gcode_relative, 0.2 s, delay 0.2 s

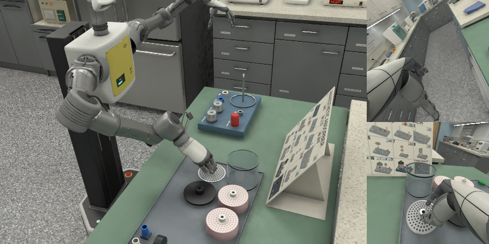R 603 -310 48, 23 34 -91, 83 -57 0, 13, tips 15 30 134, 16 71 136, 7 47 81, -11 44 71. L 443 539 275, -1 -1 -100, -93 -36 1, 104, tips 9 10 133, 25 -112 135, 7 -113 135, -11 -113 131. Base. Camera 888 -1304 954, -29 77 -56, 95 31 -7

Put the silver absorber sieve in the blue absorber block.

T1 G91 G1 X-0.2 Y0.5 Z-7.6 A0.0 B0.0 C0.0 S13.6
